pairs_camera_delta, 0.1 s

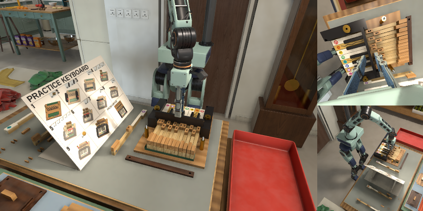R 84 16 811, 0 85 52, -32 50 -81, 32. Base. Camera 579, 0 -84 -54

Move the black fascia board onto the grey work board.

position x=+0 y=+6 z=+4 rotation rx=+0.5 ry=+0.0 rz=+0.0 grip=-4 | base forward=+0 left=+0 turn_left=+0.0
